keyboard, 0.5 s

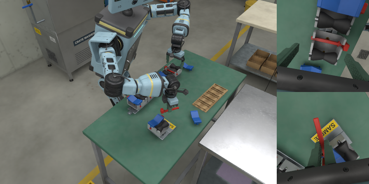R 156 1021 908, 0 100 -1, 29 -1 -96, 9. L 238 1025 1347, 0 100 0, -76 0 65, 110. Base. Camera 1150, -2 69 72, 100 3 0

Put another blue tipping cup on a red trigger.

R> a34 w127 e25 x9 L> d63 f2 w58
